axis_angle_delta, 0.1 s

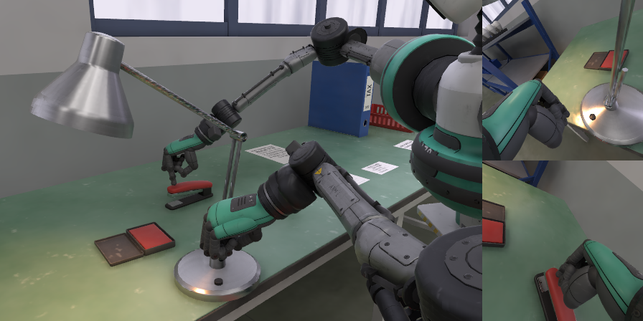R 608 -368 73, 16 1 -99, 99 1 16, 0, tips 21 44 80, 17 48 125, 6 43 75, -10 40 66, -22 39 60. L 455 43 106, 15 -20 -97, -99 0 -16, 0, tips 21 -44 80, 17 -47 124, 6 -43 75, -10 -41 66, -22 -39 60. Camera 421 625 461, 1 -95 -31, -100 -2 2

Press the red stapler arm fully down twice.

right position: -0.1 -0.1 0.8; rotation: -0.28 0.95 0.15 0.3; thumb: 0.0 0.0 0.0; index: -0.1 0.0 0.0; middle: 0.0 0.0 0.0; ring: 0.0 0.0 0.0; little: 0.0 0.0 0.0
left position: 0.0 0.0 0.0; thumb: 0.0 -0.1 0.1; index: 0.0 -0.1 0.1; middle: 0.0 0.0 0.0; ring: 0.0 0.0 0.0; little: 0.0 0.0 0.0
